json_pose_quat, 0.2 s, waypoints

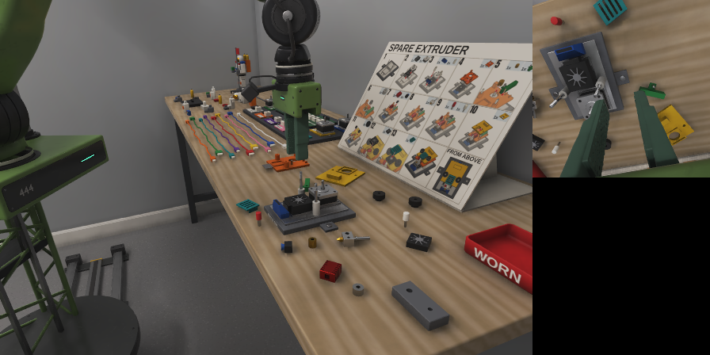R 763 -10 91, 0 -1 -100, -52 86 0, 30. Base. Camera 846 -644 317, -21 90 -38, 98 20 -7
{"arm": {"position": [0.763, -0.010, 0.091], "rotation": [0.000, 0.267, -0.964, 0.003], "gripper": 0.030}, "base": [0.000, 0.000, 0.000]}

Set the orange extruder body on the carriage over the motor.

{"arm": {"position": [0.748, 0.043, 0.089], "rotation": [0.001, 0.267, -0.964, 0.002], "gripper": 0.064}}
